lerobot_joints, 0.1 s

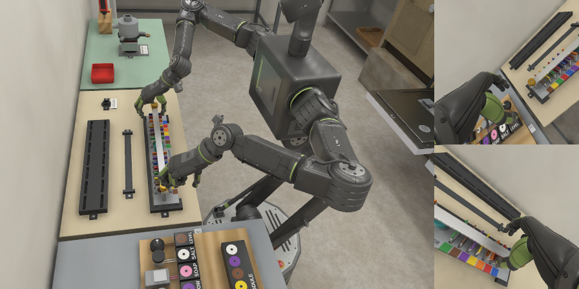R joints 102 52 -117 125 -133 68 -89, 457 -190 99, 0 0 -100, 100 -8 0, 60, tips 15 9 124, 24 84 125, 6 85 125, -10 41 65, -22 40 59. L joints 123 71 -121 127 -109 56 -132, 438 251 186, 2 0 -100, -96 26 -1, 60, tips 15 -9 125, 23 -85 126, 6 -84 125, -10 -41 65, -21 -39 59. Torso joints 443. Base. Camera 594 897 947, -26 -69 -67, -96 28 9
{"right_j1.pos": 102.2, "right_j2.pos": 51.5, "right_j3.pos": -116.7, "right_j4.pos": 125.3, "right_j5.pos": -133.3, "right_j6.pos": 68.0, "right_j7.pos": -88.8, "right_grip.pos": 63, "right_thumb_x.pos": 15.2, "right_thumb_y.pos": 9.1, "right_thumb_z.pos": 124.0, "right_index_x.pos": 24.2, "right_index_y.pos": 84.1, "right_index_z.pos": 124.9, "right_middle_x.pos": 6.4, "right_middle_y.pos": 84.5, "right_middle_z.pos": 124.8, "right_ring_x.pos": -10.3, "right_ring_y.pos": 40.8, "right_ring_z.pos": 64.6, "right_little_x.pos": -21.8, "right_little_y.pos": 39.6, "right_little_z.pos": 58.6, "left_j1.pos": 122.8, "left_j2.pos": 70.7, "left_j3.pos": -121.0, "left_j4.pos": 127.3, "left_j5.pos": -109.3, "left_j6.pos": 56.1, "left_j7.pos": -132.1, "left_grip.pos": 63, "left_thumb_x.pos": 15.4, "left_thumb_y.pos": -9.4, "left_thumb_z.pos": 124.6, "left_index_x.pos": 23.2, "left_index_y.pos": -84.6, "left_index_z.pos": 125.8, "left_middle_x.pos": 6.2, "left_middle_y.pos": -84.4, "left_middle_z.pos": 125.1, "left_ring_x.pos": -9.9, "left_ring_y.pos": -41.0, "left_ring_z.pos": 64.9, "left_little_x.pos": -21.3, "left_little_y.pos": -39.3, "left_little_z.pos": 58.9, "t1.pos": 443.1, "forward.pos": 0.0, "left.pos": 0.0, "turn_left.pos": 0.0}

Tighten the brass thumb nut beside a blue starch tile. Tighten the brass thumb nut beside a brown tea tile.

{"right_j1.pos": 101.9, "right_j2.pos": 51.5, "right_j3.pos": -116.7, "right_j4.pos": 125.1, "right_j5.pos": -133.6, "right_j6.pos": 67.8, "right_j7.pos": -88.6, "right_grip.pos": 63, "right_thumb_x.pos": 14.5, "right_thumb_y.pos": 8.4, "right_thumb_z.pos": 123.9, "right_index_x.pos": 24.2, "right_index_y.pos": 84.3, "right_index_z.pos": 124.9, "right_middle_x.pos": 6.4, "right_middle_y.pos": 84.3, "right_middle_z.pos": 124.8, "right_ring_x.pos": -10.3, "right_ring_y.pos": 40.7, "right_ring_z.pos": 65.6, "right_little_x.pos": -21.0, "right_little_y.pos": 39.7, "right_little_z.pos": 59.1, "left_j1.pos": 122.6, "left_j2.pos": 70.4, "left_j3.pos": -121.0, "left_j4.pos": 127.1, "left_j5.pos": -109.0, "left_j6.pos": 56.4, "left_j7.pos": -131.8, "left_grip.pos": 62, "left_thumb_x.pos": 15.4, "left_thumb_y.pos": -9.6, "left_thumb_z.pos": 124.6, "left_index_x.pos": 22.7, "left_index_y.pos": -84.7, "left_index_z.pos": 125.6, "left_middle_x.pos": 6.3, "left_middle_y.pos": -84.2, "left_middle_z.pos": 125.1, "left_ring_x.pos": -9.9, "left_ring_y.pos": -40.3, "left_ring_z.pos": 65.6, "left_little_x.pos": -20.9, "left_little_y.pos": -39.3, "left_little_z.pos": 58.8, "t1.pos": 443.1, "forward.pos": 0.0, "left.pos": 0.0, "turn_left.pos": 0.0}
